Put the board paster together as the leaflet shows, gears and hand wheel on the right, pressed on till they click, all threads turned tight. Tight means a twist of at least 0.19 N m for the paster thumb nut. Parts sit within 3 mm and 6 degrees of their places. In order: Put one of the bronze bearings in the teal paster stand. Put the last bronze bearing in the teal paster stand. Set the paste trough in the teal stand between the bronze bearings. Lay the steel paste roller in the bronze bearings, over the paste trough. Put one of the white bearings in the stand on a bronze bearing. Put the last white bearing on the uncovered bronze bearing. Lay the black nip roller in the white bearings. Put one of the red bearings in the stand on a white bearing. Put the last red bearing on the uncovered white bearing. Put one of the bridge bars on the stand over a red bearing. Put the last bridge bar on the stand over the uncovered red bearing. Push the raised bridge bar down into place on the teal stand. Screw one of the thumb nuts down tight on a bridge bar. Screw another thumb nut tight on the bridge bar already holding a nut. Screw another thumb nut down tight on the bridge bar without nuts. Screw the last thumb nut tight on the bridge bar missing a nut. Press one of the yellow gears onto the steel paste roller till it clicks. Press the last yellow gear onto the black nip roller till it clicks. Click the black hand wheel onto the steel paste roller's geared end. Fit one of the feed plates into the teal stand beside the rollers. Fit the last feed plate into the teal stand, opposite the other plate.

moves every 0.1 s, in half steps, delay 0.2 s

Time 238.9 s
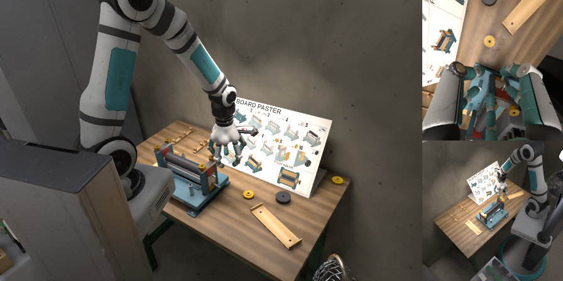C534 R500664461500600500407500464053t500463646i535489647m522530646r481521644l465489646e456521419

R470500503r495512504
R471502511r492513504
R478502518r488513505
R489502525r489511504
R503500525r489504502
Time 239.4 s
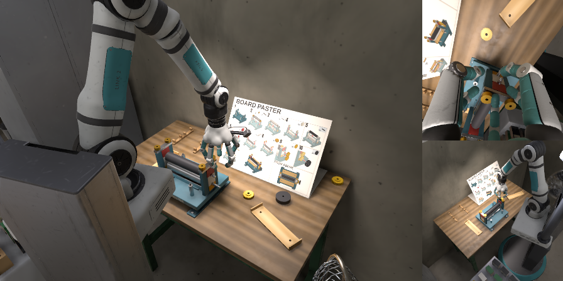C534 R494664461500600500407500463057t500463646i535489647m522530646r485531645l465489646e452519417

R512498518r494500501
R519498510r498494499
R526498503r502493499
R527500493r504491498
R528500485r507490498
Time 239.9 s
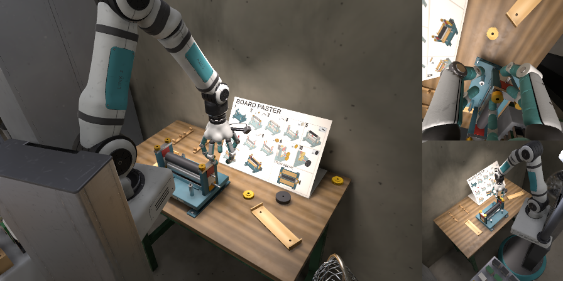C534 R496664466500600500407500464066t500463646i535489647m522530646r470538649l465489646e454521421

R521500478r510490497
R511498473r510491497
R497498471r510495498
R487500476r508499499
R478502485r505503500
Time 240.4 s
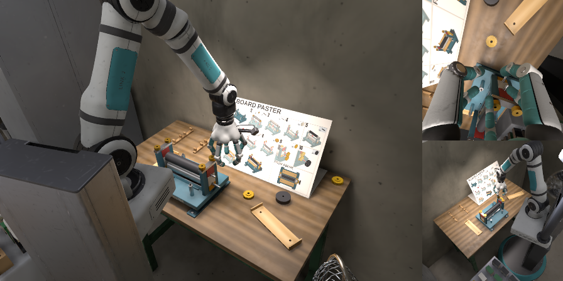C534 R501664463500600501407500464057t500463646i535489647m522530646r474523645l465489646e456521419

R473502493r503506501
R470500501r501511503
R471500509r498514505
R479502508r492514505
Rr487514506
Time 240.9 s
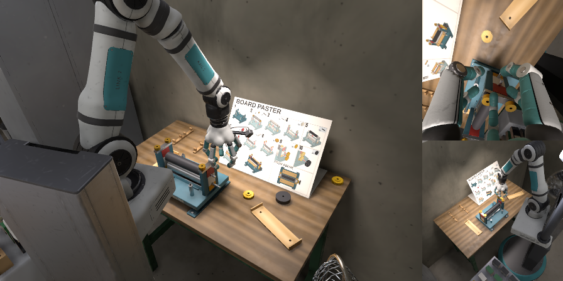C534 R495664461500600500407500464050t500463646i535489647m522530646r490522642l465489646e453519417

Rr486511505
Rr489506503
Rr492501501
Rr497498500
R500498502r499495499
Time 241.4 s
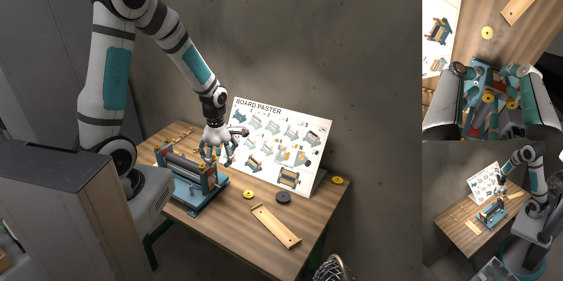C534 R493664462500600500407500464064t500463646i535489647m522530646r476538649l465489646e452519418

R497498512r501494499
R498498518r501493498
R508500519r501492498
R517500514r501491498
R525498509r502490498
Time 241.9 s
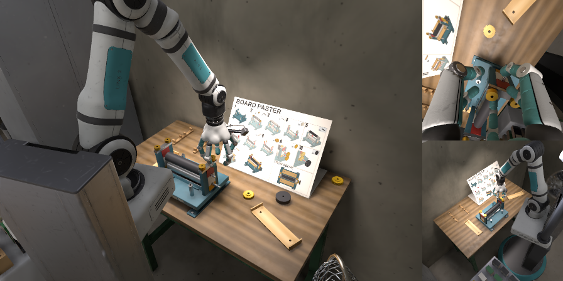C534 R493664464500600500407500463063t500463646i535489647m522530646r476536648l465489646e452520419

R530498499r504488497
R531498490r507489497
R526498481r509490497
R515498476r507493498
R503500474r507499499
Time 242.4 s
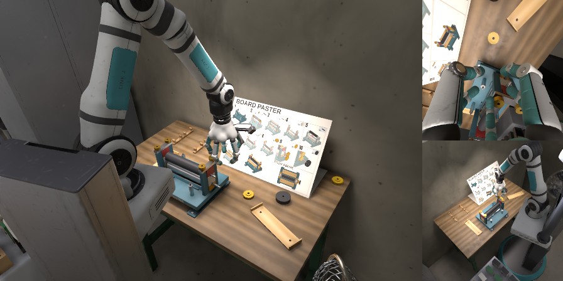C534 R499664465500600500407500464059t500463646i535489647m522530646r474526646l465489646e455521421

R493500477r503503500
R484498482r500506501
R477498489r499508502
R470500499r497510503
R469502506r495511504
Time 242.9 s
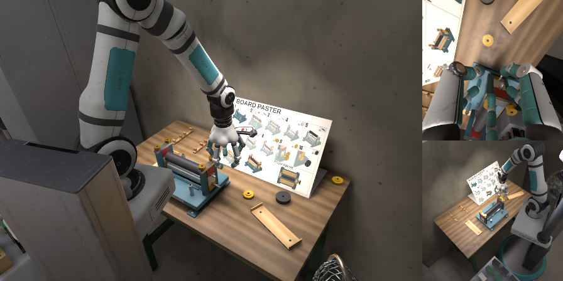C534 R498664460500600500407500464052t500463646i535489647m522530646r483522643l465489646e454520417

R474502513r491511505
R483502522r489512505
R495500526r487507503
R507498523r488502502
R516498516r492497500
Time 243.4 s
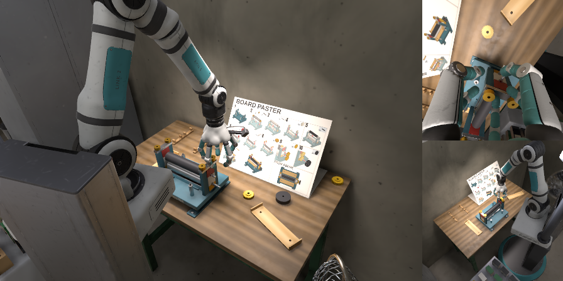C534 R493664463500600500407500463061t500463646i535489647m522530646r482537647l465489646e452520418

R525500507r497496499
R528500499r501495499
R527498489r504493499
R524498483r508492498
R515498476r510490498
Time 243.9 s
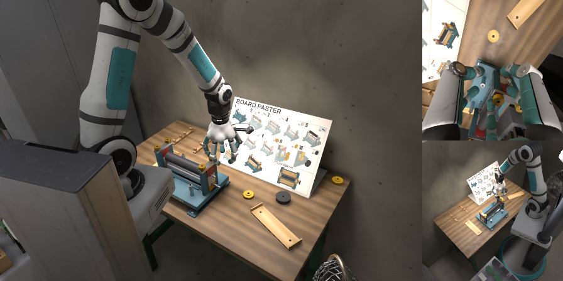C534 R499664466500600500407500464067t500463646i535489647m522530646r467536648l465489646e455521421

R503498472r510492497
R491500475r510496498
R482500480r508500499
R475500487r506504501
R470502497r503507502
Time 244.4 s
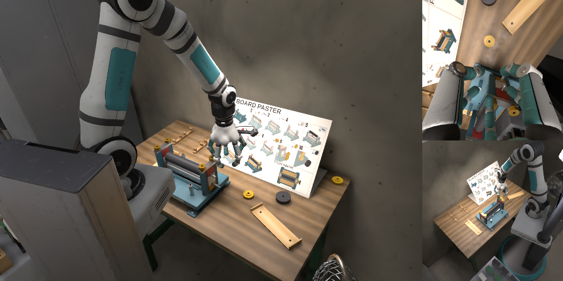C534 R500664461500600501407500464055t500463646i535489647m522530646r476521644l465489646e455521418

R469502505r501511503
R469502510498496500500r497514504
R468502516500484500500r491516506
R467502520500476500500r488516506
R470502519500474500500r488513505
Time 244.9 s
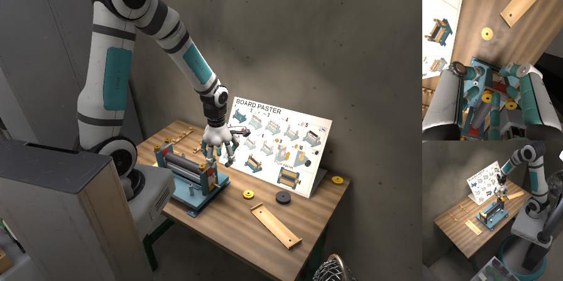C534 R493664462500600500408500461052t500463646i535489647m522530646r492525642l465489646e452519418

R474500513500478500500r493500501
R487498505500488500500r497493499
hold
R500498498r501495499
hold
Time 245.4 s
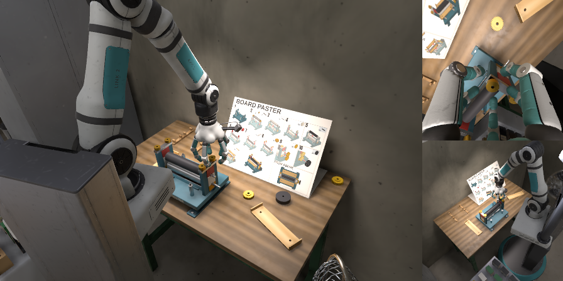C534 R487664466500600500416500445061t500463646i535489647m522530646r477533647l465489646e450519419

Rt500502500i497501500m499499500r502497499l502500500
Rt500504500i495501500m498497500r503495499l504501500
Rt500504500r503496500
R500498498500502500500t500504500i495501500m498497500r503496500l504501500
R500498498500504500500t500504500i495502500m498497500r503497500l504501500
R500500498502504500500t500504500i495502500m498497500r503496500l504501500
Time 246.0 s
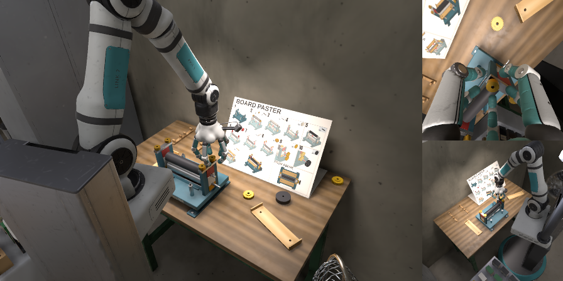C534 R487664466500600500416500445052t500466646i531490647m521528646r480527646l468490646e450519419

R500500498502504500500t500504500i495502500m498497500r503496500l504501500
R500498498500504500500t500504500i495502500m498497500r503496500l504501500
R500498498500520500500t500504500i495502500m498497500r503496500l504501500
R500498498500558500500t500504500i495502500m498497500r503496500l504502500
R500498498500590500500t500504500i495502500m498497500r503496500l504502500
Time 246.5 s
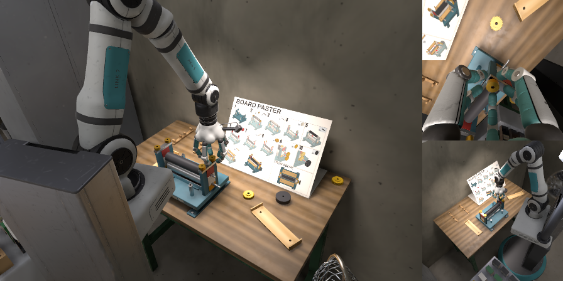C534 R487664466500600500413500450039t500473646i523493647m517524646r485521647l474491646e450519419

R500500498500602500500t500504500i495502500m497497500r503496500l504502500
R498500498500602500500t500504500i494501500m497497500r503496500l504501500
R498498498500602500500t500504500i497501500m497497500r501498500l504501500
R500498498500604500500t500504500i499501499m498496500r500500499l504501500
R500500498500604500500t500504500m498496500l505501500
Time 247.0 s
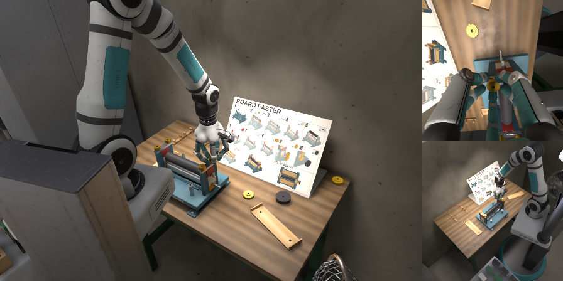C534 R487665466500600500403500525029t500479646i518493648m514520646r488517647l479493646e450519419

R500500498500604500500t500504500m498496500l505502500
R500498500500604500500t500499500m500501500l505502500
R500498500500602500500t500503498i493503497m496496497r502496498l504501497
R498500498502586500500t500509495i486505493m492490493r506490495l510503493
R498500498502546500500t500514492i481509488m489486490r510486491l516503489
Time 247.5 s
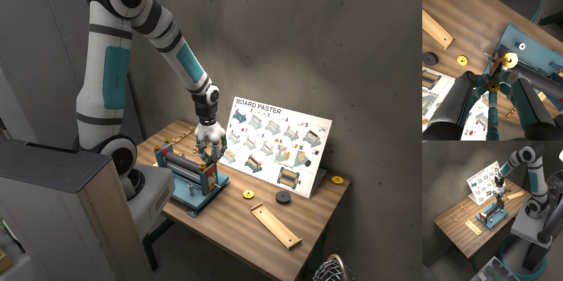C534 R487664466500600500468500595025t500482647i518493647m513517647r488517646l484495648e450519419

R500498500500514500500r510486491l517502490
Ri483510489l517501490
Rm490487492l517500491
R500498500500516500500
R500498500500556500500i484511489m490488492l518499490
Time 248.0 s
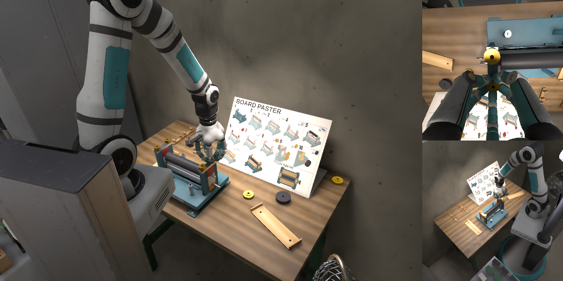C534 R487665465500600500508500600020t500483646i515492646m512515645r490515645l484497646e450519419

R500498500500588500500
R500498500502602500500
R500496500502604500500
R500496500500604500500i484514489m488489492r508487492l518497491
R502498500500606500500i485516489m487490492r506486492l518495491
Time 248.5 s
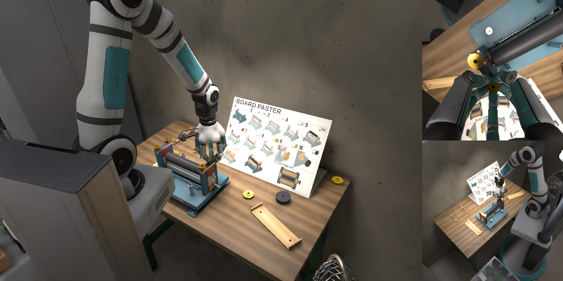C534 R487665465500600500569500573020t500483646i515490646m513514646r491515645l484498646e450519419

R502496502500606500500i486518489m485492492r504485492l519492491
R502496502500606500500i486520489m483493492r502484492l519490491
R504496502500606498500i487521489m482494492r501483492l519488490
R506496501500606498500i489522490m479495492r498480492l516498491
R505498494500590500500i490518491m481498493r498478491l515507491
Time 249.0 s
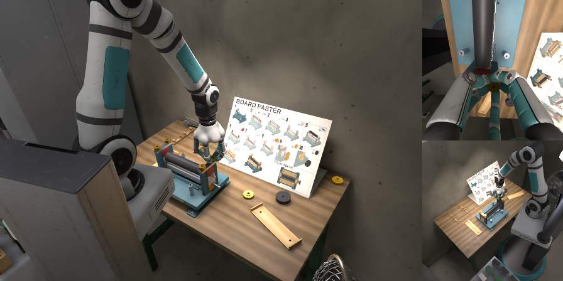C534 R486665466500600500599500483021t500484645i513488646m517510645r496518645l486492646e450519419

R503498490500550500500t501510495i493515493r496476490l510516493
Ri493507495m489497495l511517492
Ri493505495m490498495l512517490
Ri493504496l511517491
R497498488500500502500t500506496i496503497m495498497r500486494l508510494
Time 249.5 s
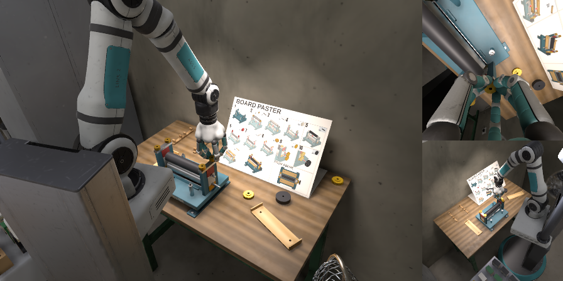C534 R487664467501600500578500437016t500485645i512500644m509510644r496519645l490485644e450519420

R497498488500494502500t500501500i499501500m499500500r500497500l501502500
R497498488498484500500t500499500i500500499m500501500r499500500l499500500
R499500488498472500500i500500499r498500500
R499500490498464502500t500500499i500501499r498501500l498501500
R499500490498462502500t500501499i500501499m500501500r498501500
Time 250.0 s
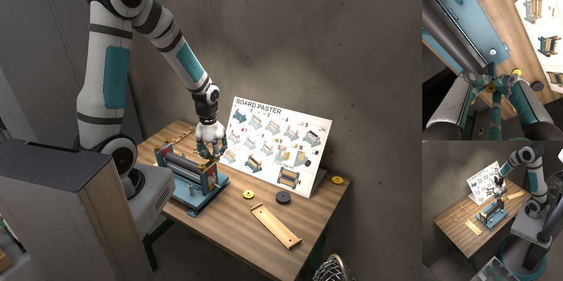C534 R487664467501600501583500444020t500483646i514498645m511511645r497520646l489483645e450519419

R499500492500466500500t500498499i502500499m501503500r497503500l497501500
R499500494500480500500t500496499i506496500m502506501r494502501l494504501
Rt500495500i507494501m502506501r493500501l493504501
Ri507493501r494498501l493507501
Ri503496501
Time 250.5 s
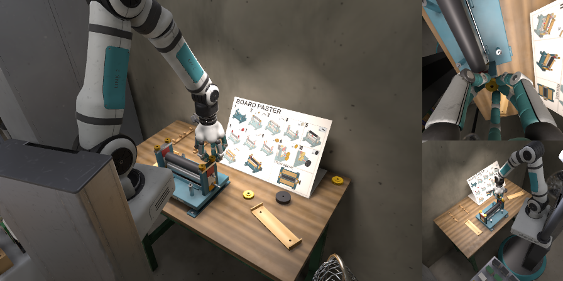C534 R487664466500600500594500467028t500478646i520497645m513516645r491522646l483485646e450519419

Rt500502501i498499501m499499501r499497501l501506501
Rt500504500m498498500r502495500l503504500
Rt500505500i496501500m497497500l504503500
R500498498500506500500t500505500i495502500m497496500r503495500l505502500
R500498498500524500500t500504500i495502500r503496500l503501500
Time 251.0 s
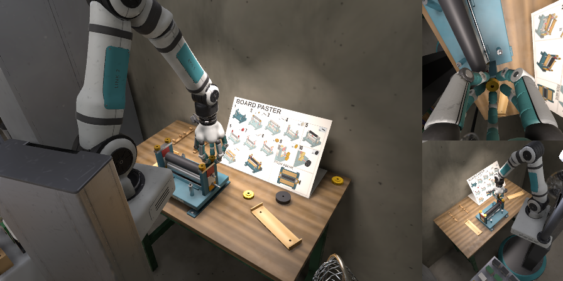C534 R487664466500600500594500467027t500479646i522493647m513517646r488517647l480493647e450519419

R502500498500560500500t500499500i495502500m497496500r503495500l500500499
R502500498500592500500t500502499i498501499m498498499r502497498l504501498
R500500498500602500500t500508496i492503495m493494495r505492494l512502494
R500500498500602500500t500514493i487505491m490489491r507486490l518504490
R500498498500604500500t500515492i484507490m490487490r506482489l521503489
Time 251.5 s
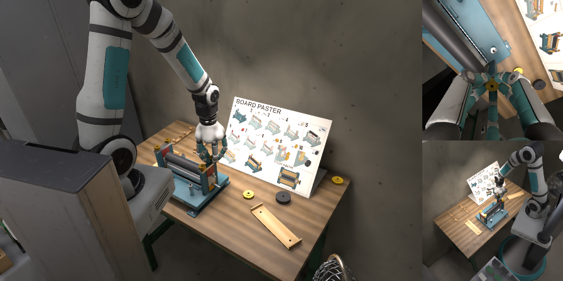C534 R487664466500600500565500424022t500480647i518494647m511514647r492516647l481495647e450519419

R500496498500604500500t500513493i486509491m489490492r502481491l520499490
R500496498500604498500i487512491m486492492r499479491l521494490
R500496498500600498500i489513491m484495492r496478491l521489490
R498496500500564500500t500514492i491514492m483498493r496478491l523484490
R500496502500524500500i492517493m481501494r494478491l523482490
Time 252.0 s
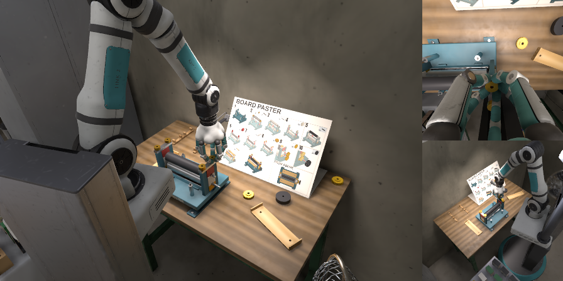C534 R487665465500600500483500401018t500482646i513491645m514507644r498517645l482505645e450519419

R500496502i493519493r493479492
hold
Rt500512494i493514494m488495494r496482493l519494491
R500496500500504500500t500505498i497504498m495498498r500494498l507498497
Rt500499500i500499500m501499500r500501500l500501500
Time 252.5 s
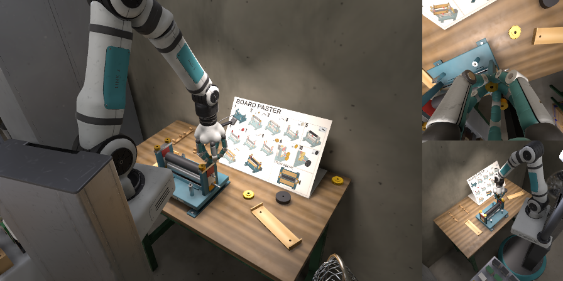C534 R487665465500600500457500410018t500482646i513489645m512511645r499516645l482498646e450519419

Ri501500500m501500500r499500500l499500500
R500494500t500499500r498500500
R500480498t500499500i501501500m499501500l500498500
R500460498t500497500i503500500m500502499r497500500l498498500
R500440498t500495499i506500500m502505499r493503500l495496499
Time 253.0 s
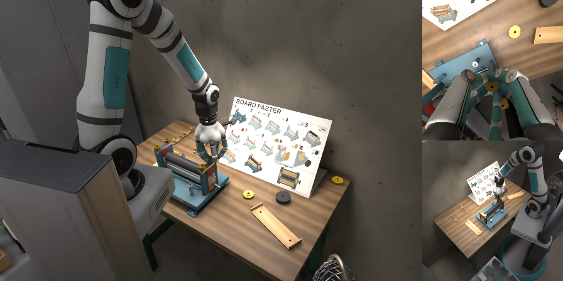C534 R487664466500600500455500410022t500480647i514488645m515511646r499519645l480500647e450519419

R498428498t500496500i507502501m502507501r491503501l496496500
R500440498i506503501m501506501r491502501l498496500
R500462498i504503501m500504501r494500501l500497500
R500480498r496500501l500498500
R502488498m500502501
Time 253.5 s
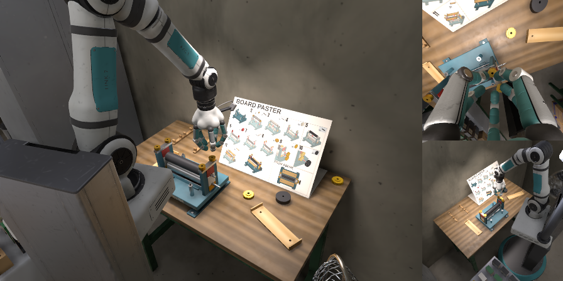C534 R487649466500600500455500411032t500475646i521490646m515517646r490521646l476495646e442515409

hold
R500498498r499500500
Ri501500501
hold
R500498498
R500490498e500490500
R500476498e500476500
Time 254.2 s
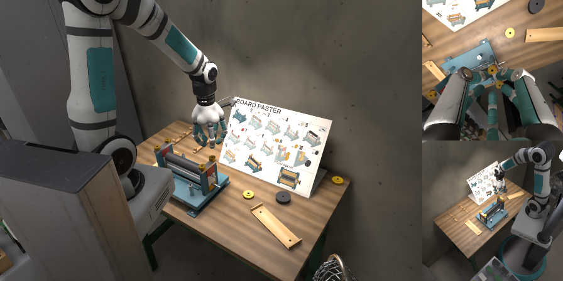C534 R487646466500600500455500411034t500475647i524492647m515520647r486520647l476493646e440514408

R500466498e500466500
R500468498e500466500
R500478498e500478500
hold
hold
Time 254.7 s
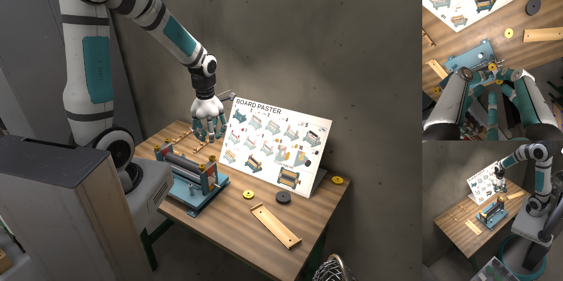C534 R487639466500600500455500411035t500475647i524492647m515520647r485520647l476493646e440507408

hold
hold
hold
B502500495
B505501486
R502500500 B509502475
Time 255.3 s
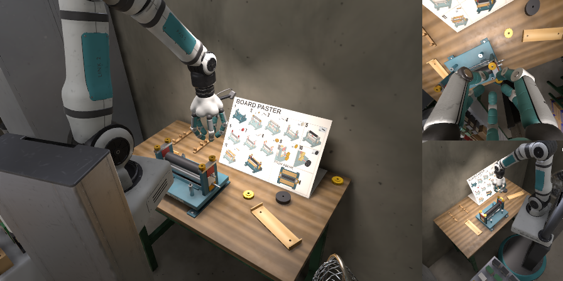C534 R487639465500600500455500411035t500475647i524492647m515520647r485520647l476493646e441507408

B512502465
B515502456
B519503448
B522503441
B523503435
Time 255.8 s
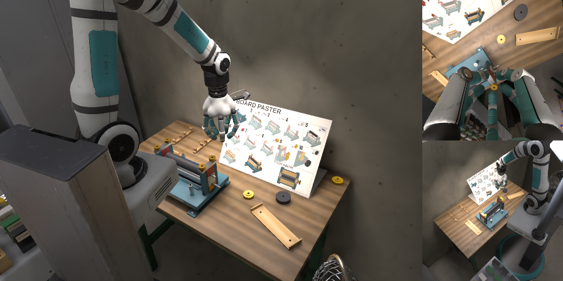C534 R499639463500600500444500417035t500475647i524492647m515520647r485520647l476493646e445507411

B525503430
B526503426
B527503423
B528503422
B528504422
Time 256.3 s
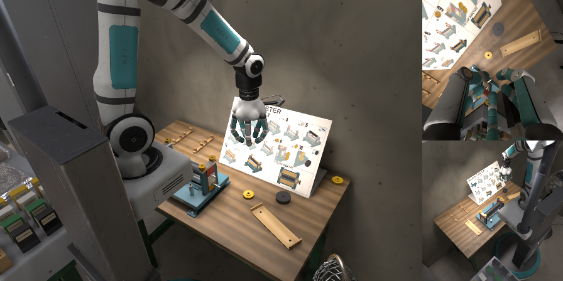C534 R523639453500600500424500435035t500475647i524492647m515520647r485520647l476493646e456507417

B527504423
B526503426
B525503431
B523503436
B521503443
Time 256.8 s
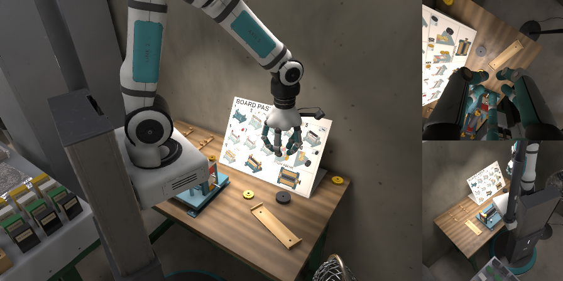C534 R547639434500600500408500462035t500475647i524492647m515520647r485520647l476493646e473507420

B518502450
B514502459
B511502468
B508501478
B504501488
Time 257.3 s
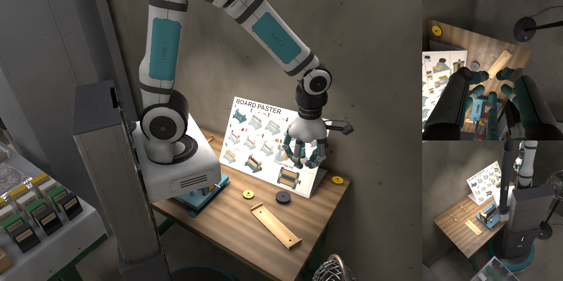C534 R556639420499600500402500478035t500475647i524492647m515520647r485520647l476493646e481507420

hold
hold
hold
hold
R495482506500496500500t500499500i501500500m500501500r499501500l499499500
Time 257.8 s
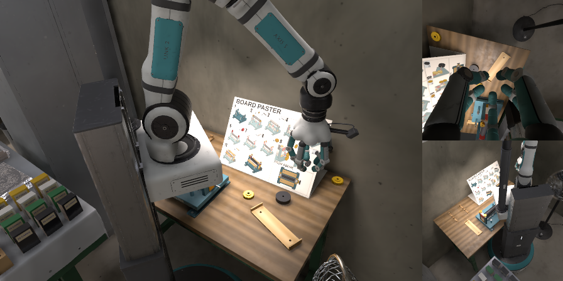C534 R558639418500600500402500481035t500475647i524492647m515520647r485520647l476493646e483507419

R486472517500490500500t500495500i504499500m502504500r497504500l496498500
R472508537500478500500t500492500i507498500m504506500r495506500l492497500
R461556556500468500500
R458582568500462500500
R456588569502460500500
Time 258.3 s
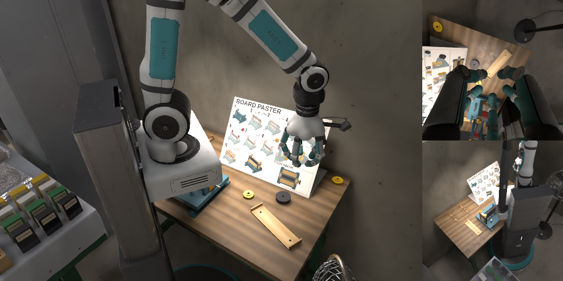C534 R552642426500600500406500466047t500468647i529490647m518525647r482525646l470490646e482507421

R452586567502462500500m501501500
R448586563502464498500
R443586562502466498500
R439584559502468500500
R433584555502472500500
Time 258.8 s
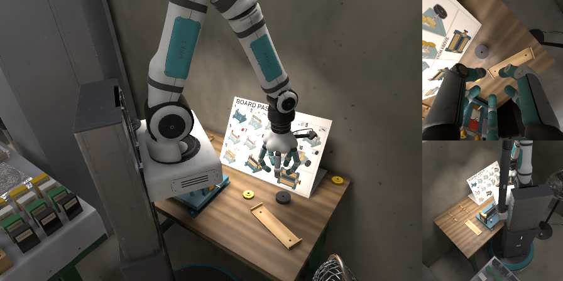C534 R541664443500600500422500437050t500467647i531490647m519527647r480526647l468490646e494511428

R430582552502476498500
R430578548502478498500
R435570543502480500500
R455554527500486500500
R478536514
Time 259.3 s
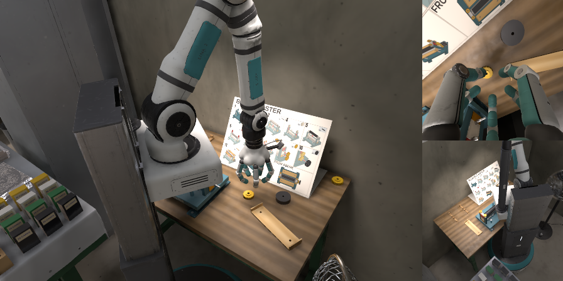C534 R520689459500600500442500419050t500467647i531490647m520527647r480526647l468490646e510525452

R494520503502498500500
R498510500
hold
hold
hold
